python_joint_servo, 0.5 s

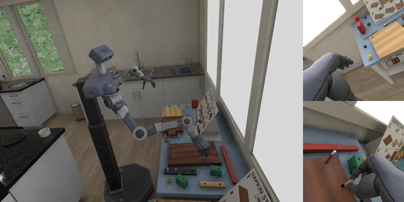R joints 51 53 -57 58 6 -72 64, 584 -533 75, 4 -7 -100, 42 -90 8, 0, tips 15 38 124, 16 58 126, 7 44 65, -10 42 57, -22 42 52. L joints 91 65 -67 115 71 -83 4, 413 361 245, 0 0 -100, -98 17 0, 96, tips 15 12 123, 21 -106 124, 4 -106 125, -13 -107 122, -28 -104 102. Torso joints 661. Base. Camera 194 -1287 887, 12 89 -43, 97 -20 -13
right.servo_j([0.895, 0.932, -0.991, 1.004, 0.102, -1.253, 1.116])
right.gripper.move(0.000)
right.move_thumb(0.015, 0.038, 0.124)
right.move_index(0.016, 0.058, 0.126)
right.move_middle(0.007, 0.044, 0.065)
right.move_ring(-0.010, 0.042, 0.057)
right.move_little(-0.022, 0.042, 0.052)
left.servo_j([1.584, 1.133, -1.163, 2.006, 1.247, -1.455, 0.070])
left.gripper.move(0.096)
left.move_thumb(0.015, 0.012, 0.123)
left.move_index(0.021, -0.106, 0.124)
left.move_middle(0.004, -0.106, 0.125)
left.move_ring(-0.013, -0.107, 0.122)
left.move_little(-0.028, -0.104, 0.102)
torso.move(0.661)
base.move(0.000, 0.000, 0.000)

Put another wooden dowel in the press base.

right.servo_j([0.891, 0.917, -0.998, 0.990, 0.081, -1.228, 1.131])
right.move_thumb(0.016, 0.045, 0.122)
right.move_index(0.017, 0.051, 0.123)
right.move_middle(0.007, 0.045, 0.065)
right.move_ring(-0.010, 0.041, 0.057)
right.move_little(-0.021, 0.042, 0.052)
